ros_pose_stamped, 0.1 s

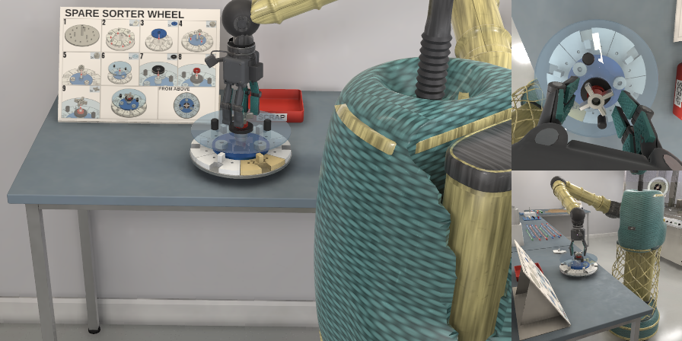R 733 -159 129, -1 -1 -100, 43 -90 0, 68. Base. Camera -723 931 958, 69 -54 -47, -61 -79 2
pose: {position: {x: 0.7334, y: -0.1591, z: 0.1294}, orientation: {x: 0.976, y: 0.219, z: -0.004, w: 0.002}}
gripper: {position: 0.0678}
base: {forward: 0.0000, left: 0.0000, turn_left: 0.000}

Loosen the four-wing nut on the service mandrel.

pose: {position: {x: 0.7328, y: -0.1590, z: 0.1290}, orientation: {x: 0.992, y: 0.129, z: -0.005, w: 0.001}}
base: {forward: -0.0001, left: 0.0000, turn_left: 0.000}
